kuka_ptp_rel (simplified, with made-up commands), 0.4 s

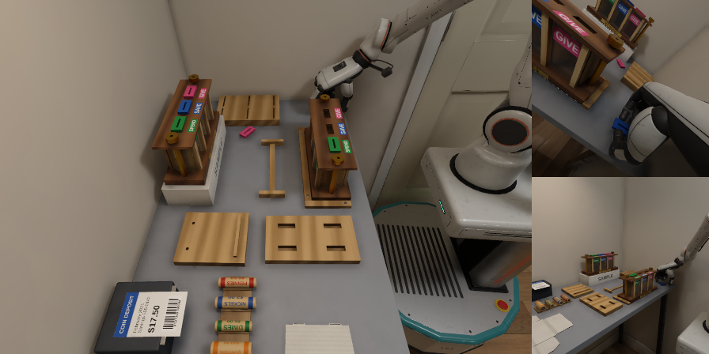R joints 44 7 127 51 41 -111, 496 -237 4, 5 1 -100, 99 14 6, 10, tips 24 43 155, 25 86 157, 9 62 105, -14 57 94, -31 55 85. Torso joints 377. Base. Camera 609 644 620, 9 -67 -73, -100 -10 -3

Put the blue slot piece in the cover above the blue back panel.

PTP_REL {A1 -0.01, A2 -1.57, A3 -0.76, A4 -3.17, A5 1.36, A6 3.08}
GRIP(0.0)
SET_thumb({thumb_x 1.0, thumb_y 7.0, thumb_z -4.3})
SET_index({index_x 1.7, index_y -5.8, index_z -5.4})
SET_middle({middle_x 0.1, middle_y 0.0, middle_z -6.2})
SET_ring({ring_x 0.0, ring_y -0.1, ring_z -4.1})
SET_little({little_x 0.7, little_y 1.1, little_z -4.0})
